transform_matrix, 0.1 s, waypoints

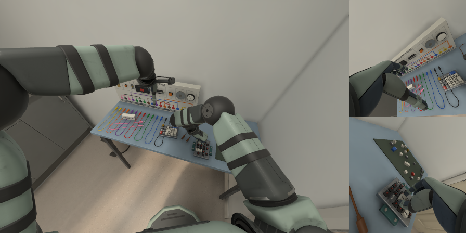R 486 -210 61, 1 0 -100, -35 -94 0, 4, tips 13 28 105, 13 53 105, 5 36 57, -9 35 51. L 571 28 360, 0 0 -100, -100 0 0, 81, tips 13 10 103, 18 -89 104, 3 -89 105, -11 -90 102. Base. Camera 135 -9 684, 67 -9 -73, -13 -99 0
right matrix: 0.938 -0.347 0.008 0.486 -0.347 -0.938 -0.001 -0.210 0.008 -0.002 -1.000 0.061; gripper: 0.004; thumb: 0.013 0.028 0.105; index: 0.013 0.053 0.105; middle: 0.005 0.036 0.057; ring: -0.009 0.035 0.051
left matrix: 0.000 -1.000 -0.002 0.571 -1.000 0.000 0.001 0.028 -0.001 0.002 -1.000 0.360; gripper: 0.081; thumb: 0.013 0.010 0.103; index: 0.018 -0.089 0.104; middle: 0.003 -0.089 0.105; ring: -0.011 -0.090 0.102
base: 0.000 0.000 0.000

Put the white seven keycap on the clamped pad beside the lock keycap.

right matrix: 0.918 -0.397 -0.001 0.482 -0.397 -0.918 0.001 -0.205 -0.002 -0.001 -1.000 0.060; gripper: 0.000; thumb: 0.013 0.032 0.103; index: 0.014 0.049 0.104
left matrix: 0.000 -1.000 -0.001 0.571 -1.000 0.000 0.001 0.027 -0.001 0.001 -1.000 0.360
